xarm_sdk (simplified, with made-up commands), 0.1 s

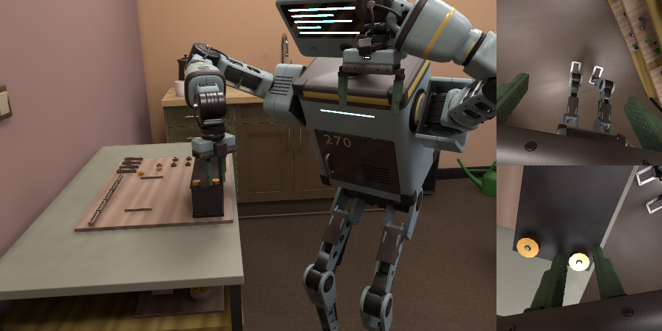R 502 -224 123, 0 0 -100, -96 28 0, 31. L 401 161 353, 0 0 -100, 0 -100 0, 110. Base. Camera 1254 519 546, -72 -60 -34, -63 78 -3
right.set_servo_cartesian([501.6, -223.7, 123.3, -179.9, 0.2, -106.1])
right.set_gripper_position(236)
left.set_servo_cartesian([400.8, 161.3, 353.4, 179.9, 0.0, 0.0])
left.set_gripper_position(850)
base.move(0.0, 0.0, 0.0)

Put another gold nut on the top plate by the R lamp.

right.set_servo_cartesian([501.6, -223.7, 125.8, -179.9, 0.2, -106.2])
base.move(-0.1, -0.1, 0.0)
